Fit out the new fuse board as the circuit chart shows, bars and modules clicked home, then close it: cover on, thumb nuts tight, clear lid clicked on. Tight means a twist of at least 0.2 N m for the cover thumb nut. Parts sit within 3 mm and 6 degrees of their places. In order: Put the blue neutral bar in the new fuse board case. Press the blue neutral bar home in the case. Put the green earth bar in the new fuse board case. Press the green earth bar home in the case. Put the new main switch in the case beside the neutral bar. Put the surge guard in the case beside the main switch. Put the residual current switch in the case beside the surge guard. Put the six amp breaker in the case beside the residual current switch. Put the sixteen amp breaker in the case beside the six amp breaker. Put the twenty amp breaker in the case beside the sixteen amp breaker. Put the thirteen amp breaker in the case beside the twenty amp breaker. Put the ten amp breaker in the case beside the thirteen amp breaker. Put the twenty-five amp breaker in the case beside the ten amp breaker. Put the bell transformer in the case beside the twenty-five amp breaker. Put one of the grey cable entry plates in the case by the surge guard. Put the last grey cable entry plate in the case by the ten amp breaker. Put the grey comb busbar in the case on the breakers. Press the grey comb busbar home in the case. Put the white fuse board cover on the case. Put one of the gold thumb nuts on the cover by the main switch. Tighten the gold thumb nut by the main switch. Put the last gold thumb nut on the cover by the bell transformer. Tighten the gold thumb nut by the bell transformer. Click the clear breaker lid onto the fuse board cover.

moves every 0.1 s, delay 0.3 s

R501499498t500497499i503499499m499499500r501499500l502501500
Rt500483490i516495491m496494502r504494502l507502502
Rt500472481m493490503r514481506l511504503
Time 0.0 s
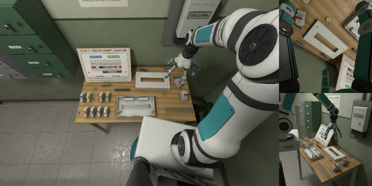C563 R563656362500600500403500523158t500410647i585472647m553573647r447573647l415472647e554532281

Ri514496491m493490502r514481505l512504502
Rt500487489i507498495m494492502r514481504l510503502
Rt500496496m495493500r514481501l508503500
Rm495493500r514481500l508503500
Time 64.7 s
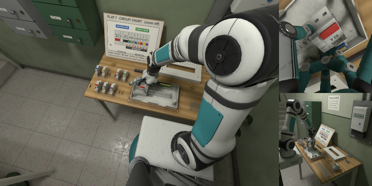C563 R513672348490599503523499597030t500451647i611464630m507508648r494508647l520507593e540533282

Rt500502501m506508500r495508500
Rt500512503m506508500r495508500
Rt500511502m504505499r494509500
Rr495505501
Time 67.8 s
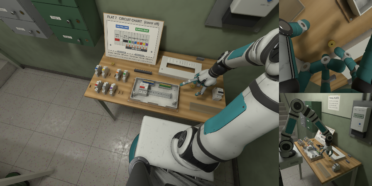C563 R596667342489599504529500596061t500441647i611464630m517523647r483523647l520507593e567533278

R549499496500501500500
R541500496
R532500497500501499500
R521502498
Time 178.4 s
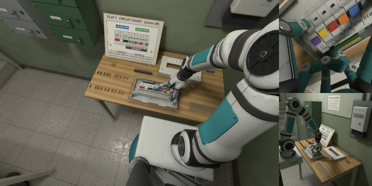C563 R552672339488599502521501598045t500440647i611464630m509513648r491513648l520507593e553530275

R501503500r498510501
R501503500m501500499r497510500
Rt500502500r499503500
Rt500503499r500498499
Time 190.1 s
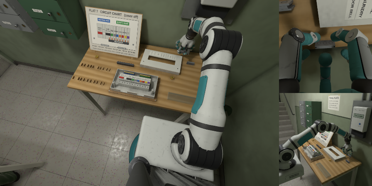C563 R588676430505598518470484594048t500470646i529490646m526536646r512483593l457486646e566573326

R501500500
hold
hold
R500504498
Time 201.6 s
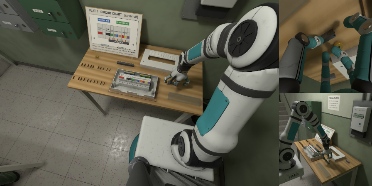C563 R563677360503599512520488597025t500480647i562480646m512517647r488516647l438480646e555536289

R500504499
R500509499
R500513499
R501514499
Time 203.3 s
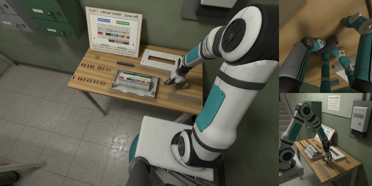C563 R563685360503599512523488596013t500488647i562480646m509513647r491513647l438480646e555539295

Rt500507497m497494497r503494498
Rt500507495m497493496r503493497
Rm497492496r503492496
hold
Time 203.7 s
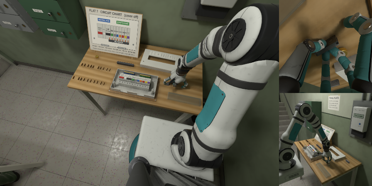C563 R563685360503599512523488596011t500490648i562480646m509513647r492513647l438480646e555539295

hold
R500488499
R500476499
R497466498
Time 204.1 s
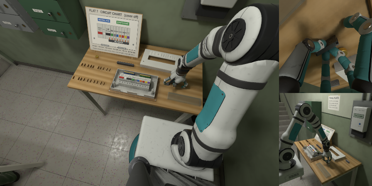C563 R563685360503599512523488596010t500489647i562480646m508512647r492512647l438480646e555539295

R492461497
R479464494
R465472491500500501500
R456482490
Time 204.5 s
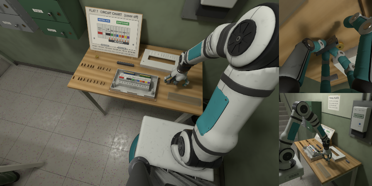C563 R562676360503599512523488596010t500489647i562480646m508511646r492511647l438480646e554535288

R453488489500500501500
R452491490500500502500
R452491489
R452491489500500502500
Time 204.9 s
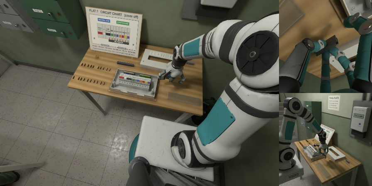C563 R548664357502599512524487596010t500489647i562480646m508511646r492511647l438480646e550531276

R451491489
R451491489500499502500
R451491489
R452491489500500502500
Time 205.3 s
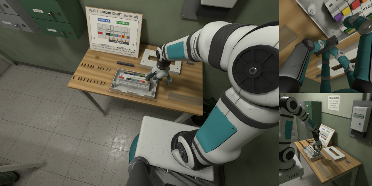C563 R527660353501599513524487596010t500489647i562480646m508511646r492511647l438480646e545529272

R452491489500500502500
R451491490500499503500
R451491490
R452493490500500502500
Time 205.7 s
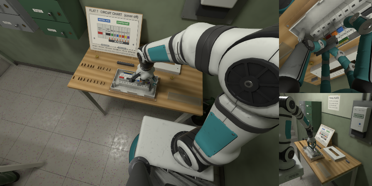C563 R505656349500599513524487596010t500489647i562480646m508511646r492511647l438480646e541529270

R454497490
R466508492500500502500
R480517495
R492518498
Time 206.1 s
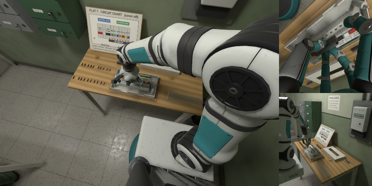C563 R483653345498599513523487596010t500489647i562480646m508511646r492511647l438480646e535530271

R498513499
R501507499
hold
hold
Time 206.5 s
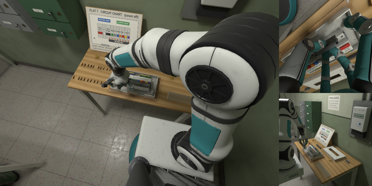C563 R473658343496599513524488596010t500489647i562480646m508511646r492511647l438480646e529533275

hold
R501507499
R501516499
R502522499
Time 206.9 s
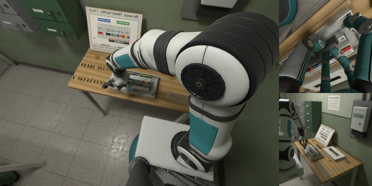C563 R472660343496599513524488596010t500489647i562480646m508511646r492511647l438480646e528533276

R502522499
R502517499
R501510499
R501505499
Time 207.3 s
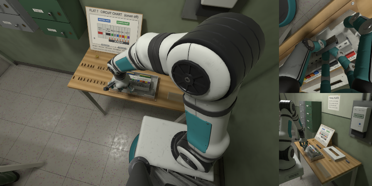C563 R473668342496599513524488596010t500489647i562480646m508511646r492511647l438480646e526535279

R501501500501499500500
hold
hold
R500501499495500501500
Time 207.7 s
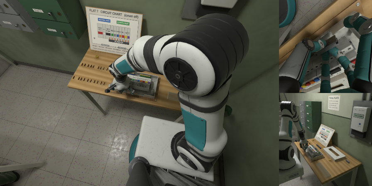C563 R473673342496599513523488596010t500489647i562480646m508511646r492511647l438480646e523537281

R500503499492500502500
R501502500494500501500
hold
hold
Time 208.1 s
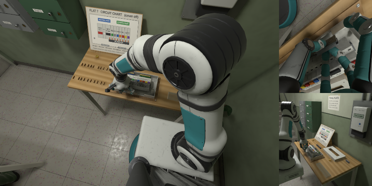C563 R473673343495599509523492597010t500489647i562480646m508511646r492511647l438480646e523537282

hold
R501500499
R501502499
R502503499
R503502498
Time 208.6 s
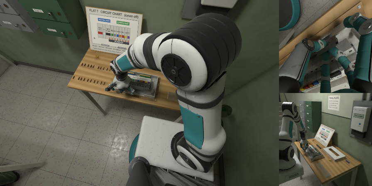C563 R473673342495600506523496597010t500489647i562480646m508511646r492511647l438480646e523538284

hold
R501501499500500499500
R500502500499500498500
R500502500499500497500
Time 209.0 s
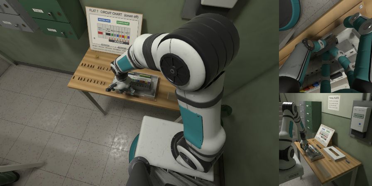C563 R473675342495600506523496597010t500489647i562480646m508511646r492511647l438480646e523539284

R500501499
R500499499500500499500
hold
hold
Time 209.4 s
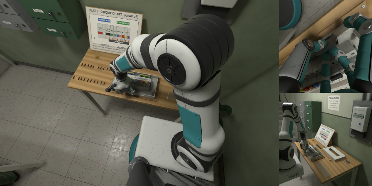C563 R473676342497600505523496597010t500489647i562480646m508511646r492511647l438480646e521540285

hold
R501501499500500499500
R500503499
R500504499500500498500
R500505499
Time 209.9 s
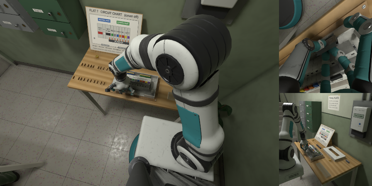C563 R473676342498600505523496597010t500489647i562480646m508511646r492511647l438480646e521540286

R500505499
R501504499
R501504499
R501504499
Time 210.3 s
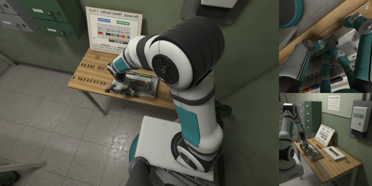C563 R473678342501600504523495597010t500489647i562480646m508511646r492511647l438480646e519541287

R501503499
R501502499
hold
hold
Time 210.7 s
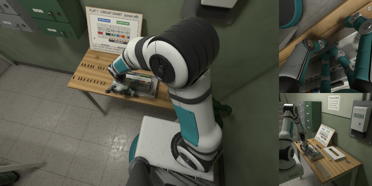C563 R473680342501600505523495597010t500489647i562480646m508511646r492511647l438480646e518542288

Rt500486499m506508500r494508500
Rt500487498
R501501499t500487498m506508500
Rt500494500
Rt500501501m500500501r500500501
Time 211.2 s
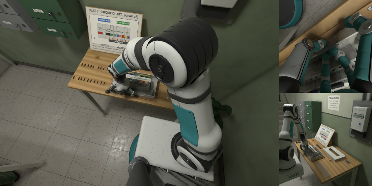C563 R473681342501600505523495597011t500487646i562480646m509512646r492512646l438480646e518542288

Rt500504501m498498501r501498500
Rt500504501m495495501r502497500
Rm497497500r501498500
Rm499499500
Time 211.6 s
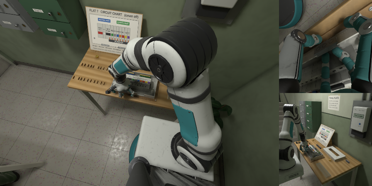C563 R473681342501600505523495597031t500475646i562480646m514518646r487518647l438480646e518542288

hold
Rm501501500
hold
R500497499
R500487499
R501476500
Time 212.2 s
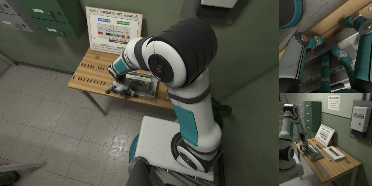C563 R473681342501600505523495597024t500479647i562480646m511516647r488516647l438480646e518542288

R503464500
R506458501
R519463508
R533473515
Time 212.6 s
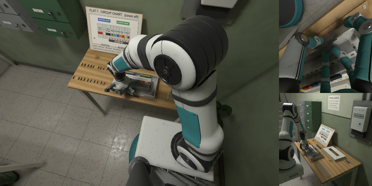C563 R473674342501600505523495597024t500479647i562480646m511516647r488516647l438480646e520540286

R543487520
R548499523501500499500
R549504524
R549504523501501499500
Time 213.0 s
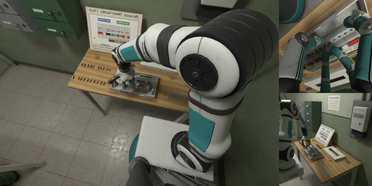C563 R483660347500600505523495597024t500479647i562480646m511516647r488516647l438480646e529534280

R549504523
R549504523501500499500
R549504523502500499500
R549503523
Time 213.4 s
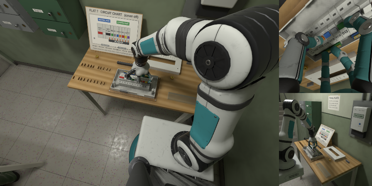C563 R504661357501600505523495597024t500479647i562480646m511516647r488516647l438480646e536534282

R549503523
R548504523
R548504523502501499500
R548503522
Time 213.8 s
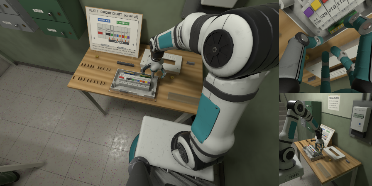C563 R526663368501600507523493597024t500479647i562480646m511516647r488516647l438480646e542535287

R549503522
R549503523
R549503523502500499500
R548503523
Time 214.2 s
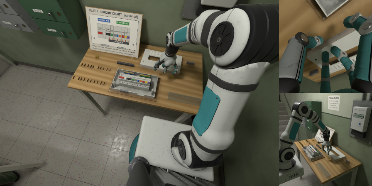C563 R547665378502600508524492597024t500479647i562480646m511516647r488516647l438480646e548538293

R548504523
R549504523
R549503522502501499500
R549503522
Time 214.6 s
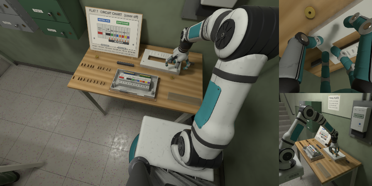C563 R568667389502600509524491597024t500479647i562480646m511516647r488516647l438480646e556543301

R548504523
R546506522501500500500
R538510517
R527514511502500499500
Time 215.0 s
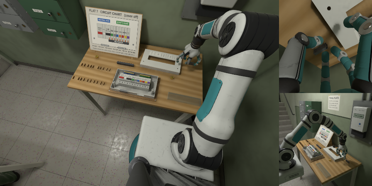C563 R590669399503599510525489596024t500479647i562480646m511516647r488516647l438480646e565550309

R514514506
R504512501
R500506499
R500502499
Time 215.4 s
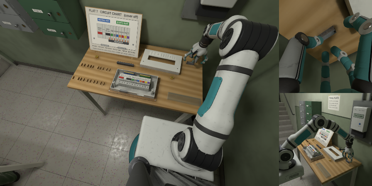C563 R604675406503599512524488596024t500479647i562480646m511516647r488516647l438480646e573560315

hold
hold
R500503498
R500508498
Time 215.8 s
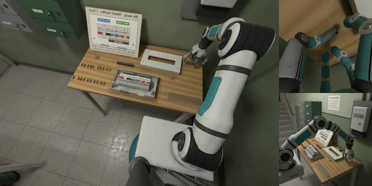C563 R605678406503599512524488596024t500479647i562480646m511516647r488516647l438480646e574562316

R501512498
R501513499
R500511499
R500508499
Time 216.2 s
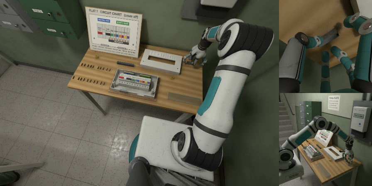C563 R604680406503599512524487596024t500479647i562480646m511516647r488516647l438480646e574562317

hold
hold
hold
hold
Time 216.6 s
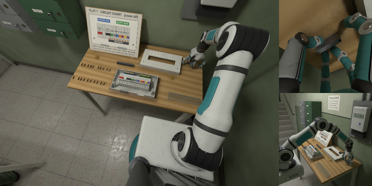C563 R605685406503599512524488596024t500479647i562480646m511516647r488516647l438480646e575565319

Rt500510500m497495500r504495500
Rt500511500
hold
hold
Rt500504499r501498498
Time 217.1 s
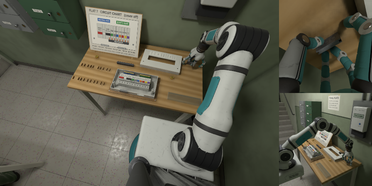C563 R605685406503599512524487596018t500484647i562480646m510514647r489514647l438480646e575565319

Rt500506498m498497497r502497497
Rt500507497m497496497r502496497
Rt500507496m496495496r502495497
Rt500508495r502494497
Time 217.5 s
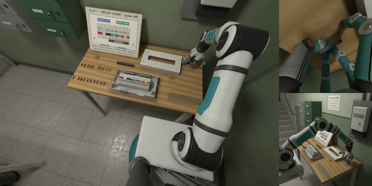C563 R605685406503599512524487596012t500489648i562480646m509513648r491513647l438480646e575565319

Rm496494497r502493497
hold
hold
R500488498
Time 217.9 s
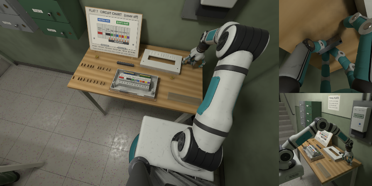C563 R605685406503599512524487596010t500490647i562480646m508513646r491512646l438480646e575565319

R497476496
R488470490
R477472483500500501500
R467479476
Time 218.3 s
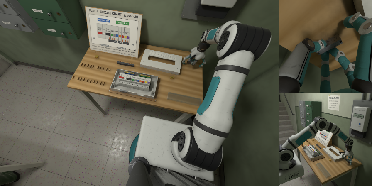C563 R604682406503599512524487596010t500490647i562480646m507512647r491512646l438480646e574564318

R461487471500500501500
R457491468
R457492468500500501500
R457492468
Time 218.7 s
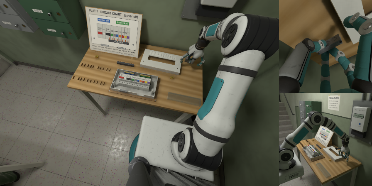C563 R593672398502599513525487596010t500490647i562480646m507512647r491512646l438480646e569553310

R458492468500500502500
R458491468
R458491468
R458492469499499501500
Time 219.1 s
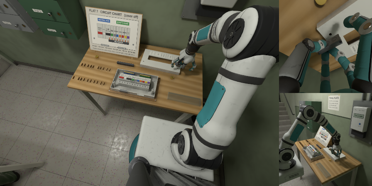C563 R573668384502599513525487596010t500490647i562480646m507512647r491512646l438480646e560542300

R458492469499499502500
R457492468500499502500
R457491468
R458491468
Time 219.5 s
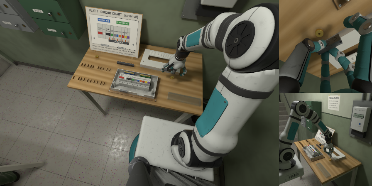C563 R555665371500599513524487596010t500490647i562480646m507512647r491512646l438480646e553535288

R458492468500500502500
R458492469
R458492469
R457492468499499502500
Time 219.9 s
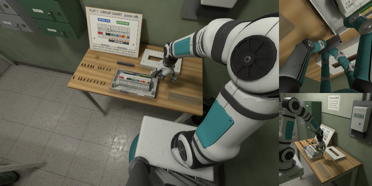C563 R535661358499599514524487596010t500490647i562480646m507512647r491512646l438480646e548531276

R458494468
R461504471
R466516475500500502500
R479525485
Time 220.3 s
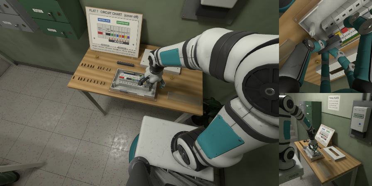C563 R516658344498599514523487596010t500490647i562480646m507512647r491512646l438480646e545528266

R492528494
R499523499
R501515500
R501507499
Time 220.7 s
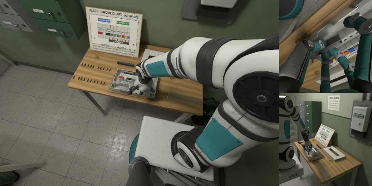C563 R504666336497599514524487596010t500490647i562480646m507512647r491512646l438480646e542529266

R501502499
hold
hold
R501501498496496501500
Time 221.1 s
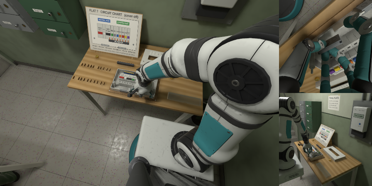C563 R504672335496599514524488596010t500490647i562480646m507512647r491512646l438480646e538530272

R500503498492493503500
R500502499494495503500
hold
hold
hold
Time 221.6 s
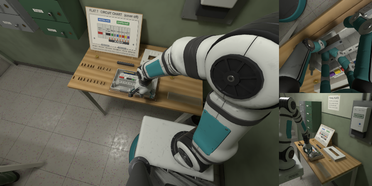C563 R504673335493599508519494598010t500490647i562480646m507512647r491512646l438480646e538531274

R500501499
R500503499
R501503499
R503501499
